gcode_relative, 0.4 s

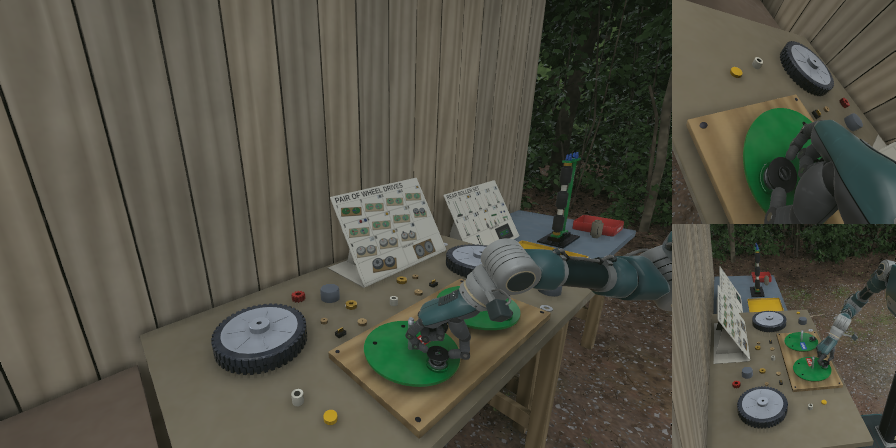R 388 -8 59, 0 0 -100, 86 52 0, 23, tips 17 20 107, 17 71 108, 6 45 62, -10 42 56, -22 42 51. Base. Camera 75 439 501, 77 -56 -31, -60 -80 -5

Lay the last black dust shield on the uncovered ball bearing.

G91 G1 X-0.7 Y0.2 Z-3.9 A0.0 B0.0 C0.0 S8.0
